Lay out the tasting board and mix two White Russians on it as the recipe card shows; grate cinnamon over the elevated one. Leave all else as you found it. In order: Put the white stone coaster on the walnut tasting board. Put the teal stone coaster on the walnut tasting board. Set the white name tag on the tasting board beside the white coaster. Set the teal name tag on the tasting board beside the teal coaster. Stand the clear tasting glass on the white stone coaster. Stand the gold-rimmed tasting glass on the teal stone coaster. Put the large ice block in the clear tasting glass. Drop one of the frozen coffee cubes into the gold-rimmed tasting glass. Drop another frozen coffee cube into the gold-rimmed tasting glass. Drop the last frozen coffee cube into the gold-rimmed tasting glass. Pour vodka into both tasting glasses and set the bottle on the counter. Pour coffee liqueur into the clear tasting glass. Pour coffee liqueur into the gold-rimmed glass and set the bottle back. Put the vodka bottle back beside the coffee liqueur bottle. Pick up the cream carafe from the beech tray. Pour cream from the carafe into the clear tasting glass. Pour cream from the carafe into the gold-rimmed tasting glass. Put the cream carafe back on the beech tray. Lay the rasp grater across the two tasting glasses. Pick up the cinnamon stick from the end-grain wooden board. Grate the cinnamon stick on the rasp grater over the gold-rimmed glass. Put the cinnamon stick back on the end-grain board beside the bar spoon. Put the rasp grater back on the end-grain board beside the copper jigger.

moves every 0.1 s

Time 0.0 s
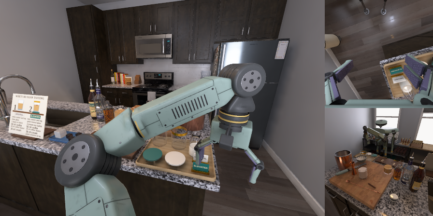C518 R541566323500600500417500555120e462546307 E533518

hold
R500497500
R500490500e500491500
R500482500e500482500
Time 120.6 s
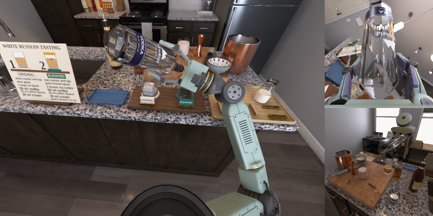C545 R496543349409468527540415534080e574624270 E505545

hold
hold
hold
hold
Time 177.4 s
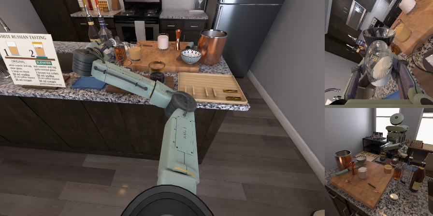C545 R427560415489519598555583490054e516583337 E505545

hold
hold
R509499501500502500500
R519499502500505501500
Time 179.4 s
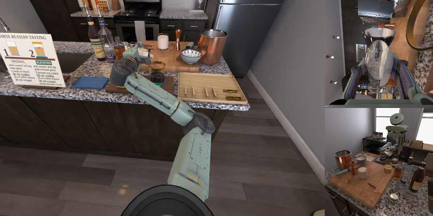C545 R472563419520503598507600496054e534602328 E505545

R500498499501500501500
R500498499501500501500
R500498500501500502500
hold
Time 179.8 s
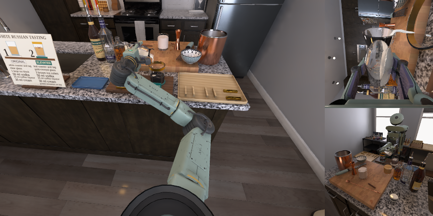C545 R472563419520502598505600497054e534603328 E505545

R500499500501500501500
R501499499501500502500
R501499499501500502500
R500498500501500502500
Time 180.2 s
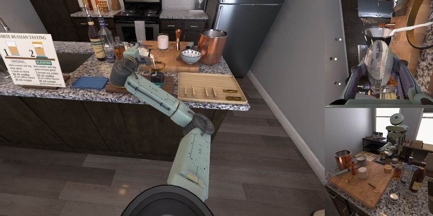C545 R472562419520501598502600499054e534604328 E505545

R500498500
R500498500501500501500
R501498500501500502500
R500499500501500502500
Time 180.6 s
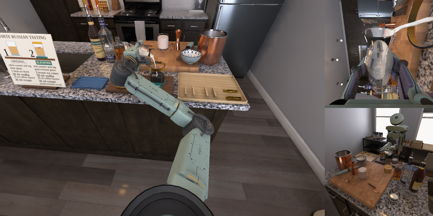C545 R472562419520500598500600500054e534604327 E505545

R500499499501500501500
R500499499501500501500
R501498500501500502500
hold
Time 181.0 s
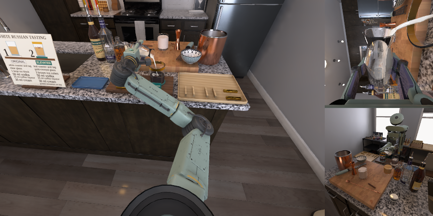C545 R472561419520499598498600501054e534605327 E505545

R500499500501500501500
R500499499501500501500
R500498499501500501500
R501498500501500502500
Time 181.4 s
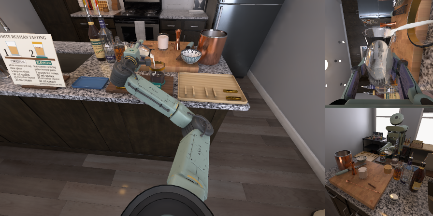C545 R473561419520498598496600502054e534605327 E505545

R501498500
R500499500501500501500
R500498500501500501500
R500499500501500502500
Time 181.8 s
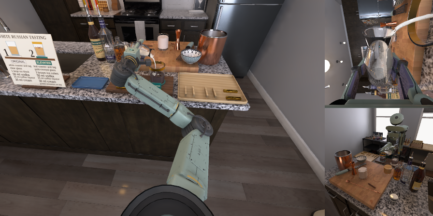C545 R473560419520497598494600504054e533606327 E505545

R501498499
R501499499501500501500
R501499500501500501500
R500499500
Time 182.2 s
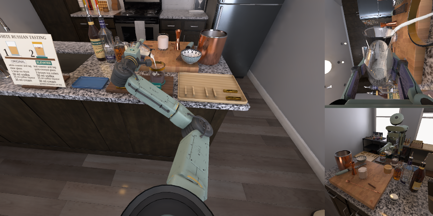C545 R473560419520496598492600505054e533606327 E505545

R499499500499500498500
R498499500496500494500
R498500501493501490500e502483505
R498499502491500486500
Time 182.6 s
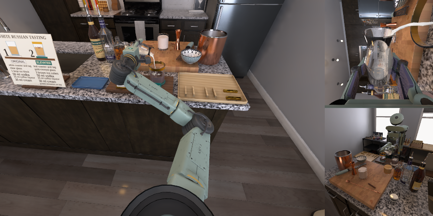C545 R472560419520501598502600499054e534603328 E505545

R499499501491500485500
R499499500491500486500
R500500500491500487500
R500500500492500487500
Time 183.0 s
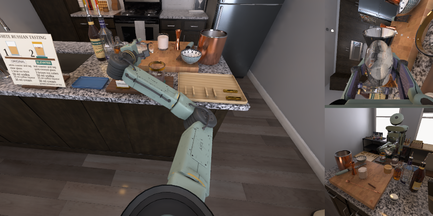C545 R472560419521509597523596486054e535595330 E505545

R501501499492500487500
R501500499492500487500
R502500499492500487500
R503499498492500488500
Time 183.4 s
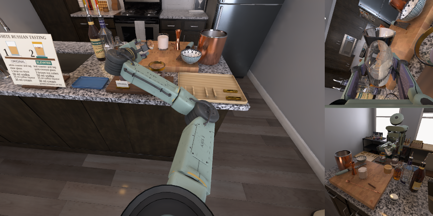C545 R472560419523516596540588475054e535589331 E505545

R503500498494500490500
R502500499496500493500
R500500500498500497500
hold
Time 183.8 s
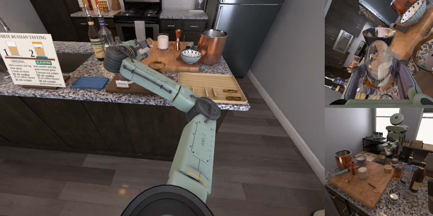C545 R473560418525519595548583471054e535585331 E505545

hold
hold
hold
hold
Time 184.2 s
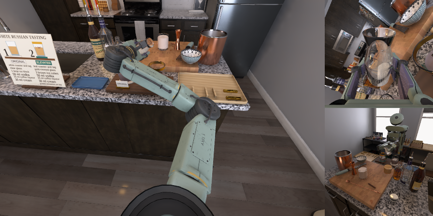C545 R473560418525519595547583471054e535585331 E505545

R499501501497500496500
R498503502494500491500
R496504502491500485500
R495504502489500481500
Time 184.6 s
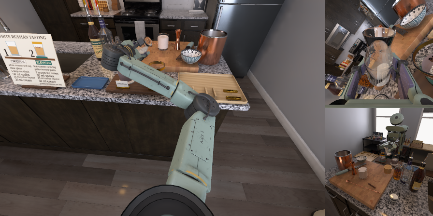C545 R472561419528523593557575465054e534582332 E505545

R498503502487500479500
R505501501487500479500e497475501
R521494497489500482500e511476495
R537487494491500486500
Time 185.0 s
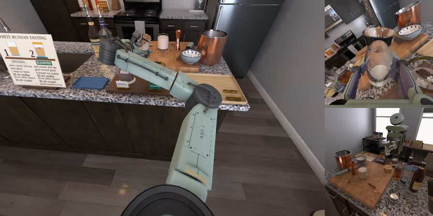C545 R475562419535529589575548454054e533572332 E505545

R548484492491500488500
R553483492492501488500
R554486491492502487500
R554488491492503488500
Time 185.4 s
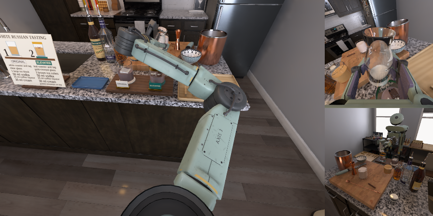C545 R499555415543533584582525448054e546566325 E505545

R555490491492505488500
R555493491492505488500
R554496491492506489500
R555499491493507491500e523492479
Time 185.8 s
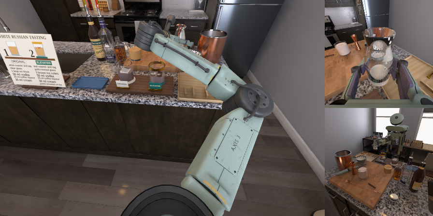C545 R522552412555534576580505440054e557561317 E505545

R555502491495507494500e523495478
R556505491498508497500e524501477
R555509491500508499500
R553514492500508500500
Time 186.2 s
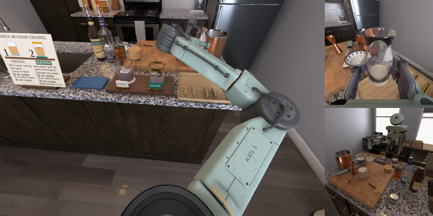C545 R545555408564534569573500432054e567561307 E505545

R551518492500508500500
R550522491500507500500
R545525492500506500500
R542528493500505500500
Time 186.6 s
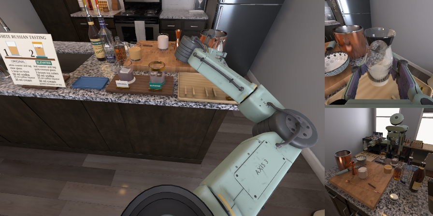C545 R563563405570534563567500426054e575568299 E505545

R536530494500504500500
R530530495500503500500
R525530496
R521528497
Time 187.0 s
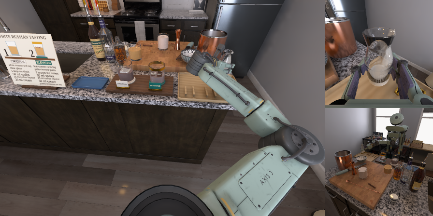C545 R577577403572534560564500423054e579575292 E505545

R517526497
R513525497e505509490
R511524498e504510491
R508521499e503509493
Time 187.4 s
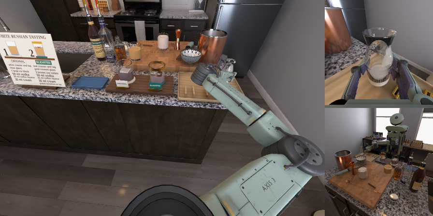C545 R582586402572534560564500423054e582580287 E505545

R505518499e501510496
R502515499
R500509500
R500505500
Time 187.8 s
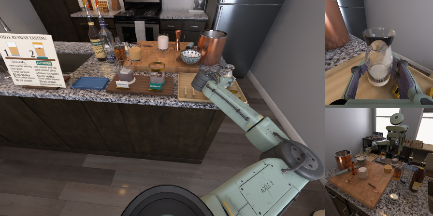C545 R584594402572534560564500423054e582585286 E505545

R500502500
hold
hold
hold
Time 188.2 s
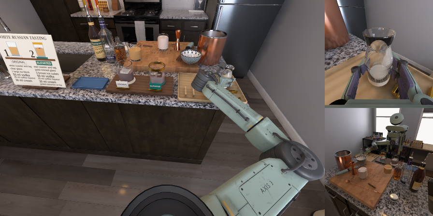C545 R584594402572534560564500423054e582585286 E505545

R500499500500500500521
hold
hold
hold
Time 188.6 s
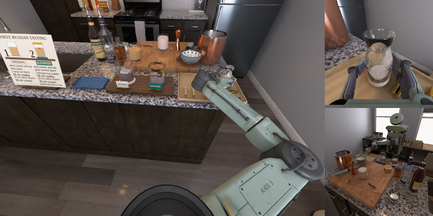C545 R584594402572534560564500423064e582585286 E505545

hold
hold
hold
hold
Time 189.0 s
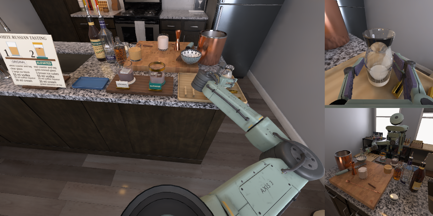C545 R584594402572534560564500423075e582585286 E505545

R496498496
R488495490
R481491484
R475488480
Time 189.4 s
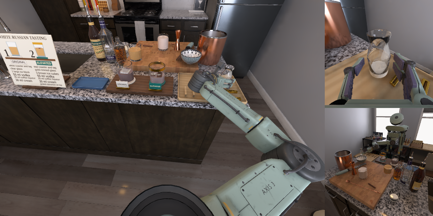C545 R578591397572534560564500423075e583584285 E505545

R473483478501501501500
R475476480503501503500
R478471485509503509500
R481466490516506517500
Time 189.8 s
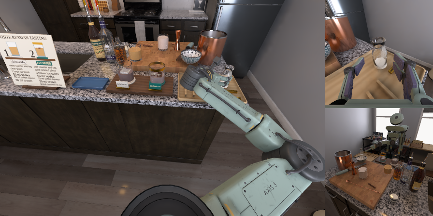C545 R569583390571534561562509422075e583583286 E505545

R484469494520508524500
R485472497521509529500
R486475498521511531500
R486478498519512532500e486511522
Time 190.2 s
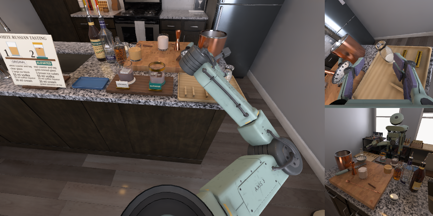C545 R562570388563545564534557426075e578589293 E505545

R486481498517512532500e490498517
R487482499515513533500e496481510
R486482499513516533500e501468504
R485484498512517533500e502463502
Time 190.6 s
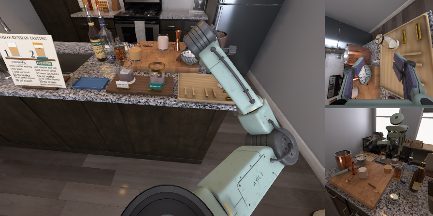C545 R557563388552557563494577436075e576583298 E505545

R485485498510518533500e502463498
R485486499508520533500e499462499
R485486499507521532500e498460497
R483489498506523531500e498459493
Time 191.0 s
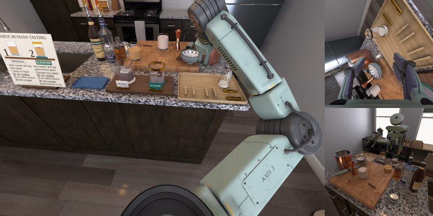C545 R550556387539571558442568455075e576566297 E505545

R484490498504524529500e497459491
R483490498503526529500e493456492
R482492498502527528500e491458492
R481494498501528527500e489474502
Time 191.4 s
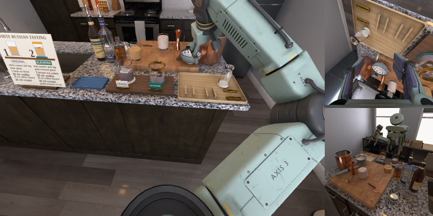C545 R542552386526584548406534492075e573548294 E505545

R479496498501530525500e488485509
R477499498500531523500e488486508
R478501497500528518500e490488505
R482502497501521513500e494495505
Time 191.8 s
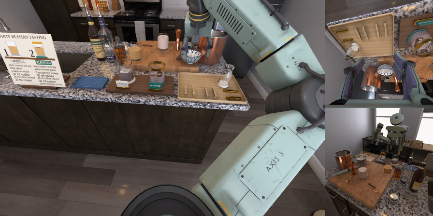C545 R533552385518590540405505532075e568542297 E505545

R489503498501513507500
R495502500
R499501500500501501500
hold
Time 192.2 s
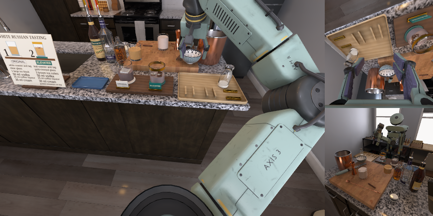C545 R531552385517591539408500539075e567542298 E505545

hold
Re500495496
Re500487490
Re499481487
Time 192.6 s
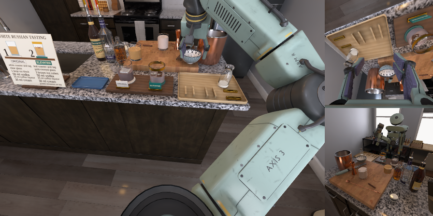C545 R531552385517591539408500539075e567540296 E505545

hold
Re499493495
hold
hold
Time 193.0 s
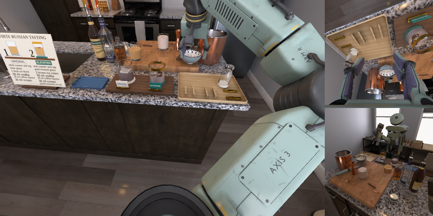C545 R531552385517591539408500539075e567536294 E505545

hold
hold
B501500500
B506500500
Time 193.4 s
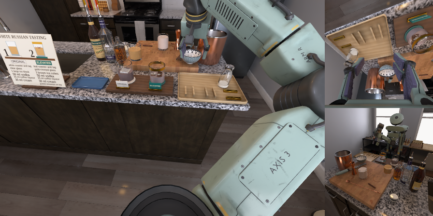C545 R531552385517591539408500539075e567536294 E505545

B514500500
B524499500
B533499500
B541499500
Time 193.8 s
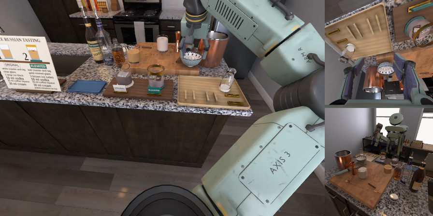C545 R531552385516591539408500539075e567536292 E505545

B548500499
B556499499
B562499499
B566499500
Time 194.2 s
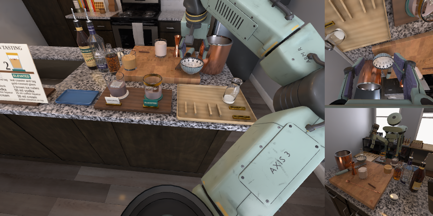C545 R531552385517591539408500539075e567536294 E505545

B568499500
B571499500
B573498499
B572498499
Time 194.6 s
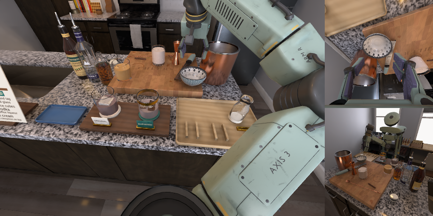C545 R531552385517591539408500539075e566536290 E505545

B572499499
B568499500
B565499500
B559499500
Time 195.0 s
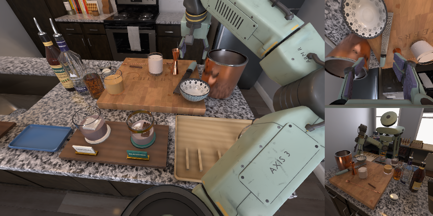C545 R531552385516591539408500539075e567536290 E505545

B554499499
B546499499
B540499499
B531500500
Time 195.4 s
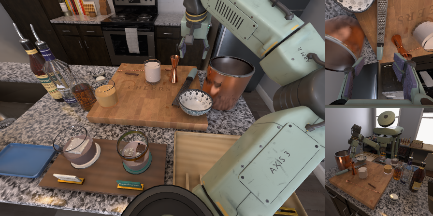C545 R531553385516591539408500539075e567536292 E505545

B521500500
B513500500
hold
hold
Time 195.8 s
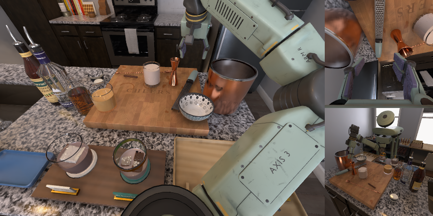C545 R531553385517591539408500539075e567536293 E505545

hold
hold
hold
hold
